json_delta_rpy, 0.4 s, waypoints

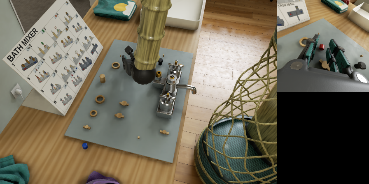R 656 -291 59, 0 -85 -53, -100 1 -1, 32. Camera 845 462 797, -18 -60 -78, -96 29 0

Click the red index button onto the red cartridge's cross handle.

{"arm": {"position": {"x": -1.4, "y": -14.8, "z": -14.3}, "rotation": {"roll": 0.0, "pitch": 0.1, "yaw": 0.0}}}
